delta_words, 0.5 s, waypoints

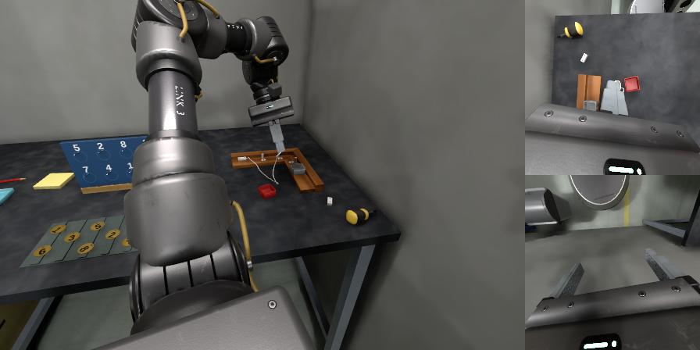R 302 133 60, 0 100 0, -35 0 94, 110. L 48 279 589, 26 88 -40, -96 26 -7, 0. Camera 419, 0 53 85, 100 0 0

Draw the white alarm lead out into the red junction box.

R right 0 L left 16 down 69 away 25 tipaway 1 ccw 3 tipright 13
